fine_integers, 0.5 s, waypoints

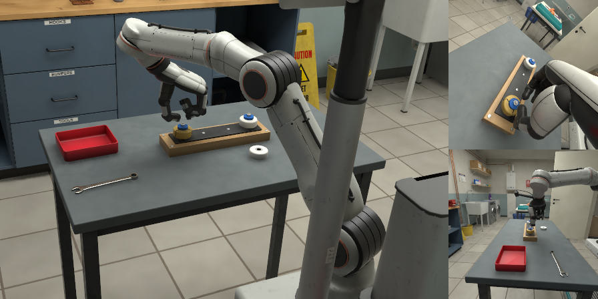R 673 135 91, -1 -1 -100, 5 -100 1, 4, tips 24 48 155, 25 85 157, 9 62 106, -14 57 94, -30 55 85. Camera -654 622 791, 79 -37 -49, -39 -92 6
67270,13528,9078,31321,773,-208,369,2445,4834,15504,2542,8503,15674,909,6162,10577,-1414,5736,9378,-3040,5541,8483

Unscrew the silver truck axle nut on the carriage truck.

68114,13228,7100,31405,502,-85,356,2439,4845,15502,2526,8499,15674,883,6215,10574,-1432,5769,9380,-2998,5540,8520
